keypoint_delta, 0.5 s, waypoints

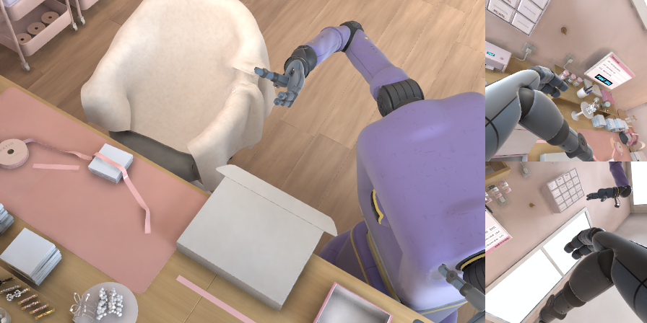R 134 907 820, -81 -44 -38, 46 -9 -88, 83, tips 17 -11 104, 26 92 107, 7 92 107. L 379 815 283, -82 22 53, 47 -28 84, 83, tips 17 11 104, 26 -92 107, 7 -92 107. Camera 1287, 6 83 55, 100 -8 0

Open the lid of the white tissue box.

R474549511502698508441600523t500500500i500500500m500500500 L500500500500499500500499500
